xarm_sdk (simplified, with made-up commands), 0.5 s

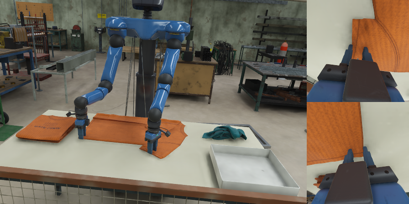R 586 -318 14, 0 -1 -100, 100 0 0, 32. L 677 132 15, 0 0 -100, -85 53 0, 33. Base. Camera 1822 178 736, -94 -5 -35, -7 100 6
right.set_servo_cartesian([585.9, -318.1, 14.3, -180.0, 0.3, 90.1])
right.set_gripper_position(293)
left.set_servo_cartesian([676.7, 132.2, 14.7, -179.9, -0.1, -122.0])
left.set_gripper_position(297)
base.move(0.0, 0.0, 0.0)

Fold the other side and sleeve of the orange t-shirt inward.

right.set_servo_cartesian([582.1, -318.3, 10.0, -179.9, 0.1, 90.1])
right.set_gripper_position(205)
left.set_servo_cartesian([674.4, 134.1, 12.3, -179.9, -0.1, -122.0])
left.set_gripper_position(208)
base.move(0.0, 0.1, 0.0)
